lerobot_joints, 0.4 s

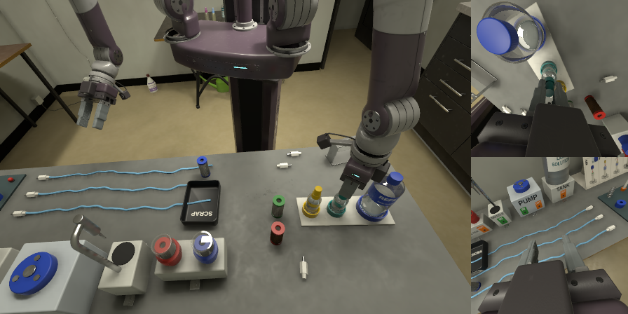R joints 33 16 56 106 -42 -55 2, 457 -297 201, 83 12 -54, 14 -99 0, 47. L joints 40 33 37 86 1 23 35, 363 440 121, 2 1 -100, 97 -24 1, 17. Torso joints 798. Base. Camera 730 337 596, -58 -32 -75, -41 91 -7
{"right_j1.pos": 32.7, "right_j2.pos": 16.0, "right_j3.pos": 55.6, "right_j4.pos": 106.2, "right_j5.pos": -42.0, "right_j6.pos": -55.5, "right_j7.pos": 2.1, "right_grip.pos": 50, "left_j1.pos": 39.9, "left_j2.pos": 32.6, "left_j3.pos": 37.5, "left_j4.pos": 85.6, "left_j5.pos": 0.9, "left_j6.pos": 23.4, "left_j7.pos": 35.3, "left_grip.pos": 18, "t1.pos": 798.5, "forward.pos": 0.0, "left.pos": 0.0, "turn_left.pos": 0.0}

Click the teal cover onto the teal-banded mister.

{"right_j1.pos": 32.7, "right_j2.pos": 16.0, "right_j3.pos": 55.6, "right_j4.pos": 106.2, "right_j5.pos": -42.0, "right_j6.pos": -55.4, "right_j7.pos": 2.1, "right_grip.pos": 50, "left_j1.pos": 40.0, "left_j2.pos": 32.8, "left_j3.pos": 37.6, "left_j4.pos": 85.6, "left_j5.pos": 0.5, "left_j6.pos": 23.3, "left_j7.pos": 34.1, "left_grip.pos": 0, "t1.pos": 798.3, "forward.pos": 0.0, "left.pos": 0.0, "turn_left.pos": 0.0}
